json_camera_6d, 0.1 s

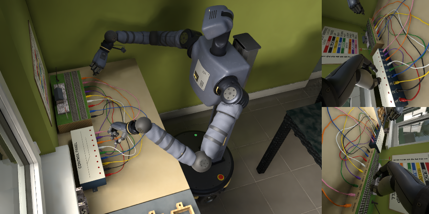R -382 -205 1794, -62 54 58, 6 76 -64, 8, tips 15 30 125, 16 64 126, 6 44 74, -10 40 66, -21 39 59. L -224 159 1493, -52 76 40, 55 65 -52, 8, tips 15 -30 124, 16 -63 126, 6 -43 74, -10 -40 66, -21 -39 59. Base. Camera 1413, 5 -65 -76
{"right": {"position": [-0.382, -0.205, 1.794], "rotation": [0.786, 0.361, 0.502, 0.061, 0.762, -0.645], "gripper": 0.008, "thumb": [0.015, 0.030, 0.125], "index": [0.016, 0.064, 0.126], "middle": [0.006, 0.044, 0.074], "ring": [-0.010, 0.040, 0.066], "little": [-0.021, 0.039, 0.059]}, "left": {"position": [-0.224, 0.159, 1.493], "rotation": [0.654, 0.054, 0.754, 0.550, 0.651, -0.524], "gripper": 0.008, "thumb": [0.015, -0.030, 0.124], "index": [0.016, -0.063, 0.126], "middle": [0.006, -0.043, 0.074], "ring": [-0.010, -0.040, 0.066], "little": [-0.021, -0.039, 0.059]}, "base": [0.000, 0.000, 0.000]}

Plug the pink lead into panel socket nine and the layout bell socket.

{"right": {"position": [-0.382, -0.205, 1.793], "rotation": [0.787, 0.362, 0.500, 0.061, 0.761, -0.646], "gripper": 0.008, "thumb": [0.015, 0.030, 0.124], "index": [0.016, 0.063, 0.126], "middle": [0.006, 0.044, 0.074], "ring": [-0.010, 0.040, 0.066], "little": [-0.021, 0.039, 0.059]}, "left": {"position": [-0.223, 0.160, 1.491], "rotation": [0.654, 0.052, 0.755, 0.553, 0.647, -0.524], "gripper": 0.009, "thumb": [0.014, -0.030, 0.124], "index": [0.016, -0.063, 0.126], "middle": [0.006, -0.043, 0.074], "ring": [-0.010, -0.040, 0.066], "little": [-0.021, -0.039, 0.059]}, "base": [0.000, 0.000, 0.000]}
